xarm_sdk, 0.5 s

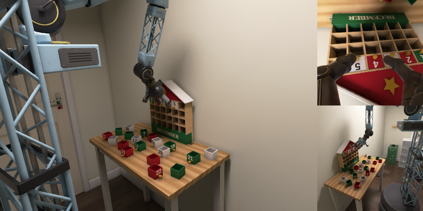R 674 -33 270, 63 3 -78, 20 96 19, 60, tips 0 -43 176, 30 125 157, 0 41 178, -30 125 157. Camera -295 -697 562, 78 57 -25, 57 -82 -7
arm.set_servo_cartesian([674.0, -32.6, 270.1, 166.1, 36.8, 160.0])
arm.set_gripper_position(336)
arm.move_thumb(0.0, -42.9, 175.6)
arm.move_index(30.3, 125.0, 156.6)
arm.move_middle(0.0, 40.5, 177.8)
arm.move_ring(-30.3, 125.0, 156.6)

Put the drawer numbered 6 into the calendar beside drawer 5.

arm.set_servo_cartesian([613.1, -87.1, 229.5, 167.5, 37.4, 120.1])
arm.move_thumb(0.0, -43.0, 175.7)
arm.move_index(30.3, 125.5, 156.5)
arm.move_middle(0.0, 41.2, 177.8)
arm.move_ring(-30.3, 125.2, 156.7)
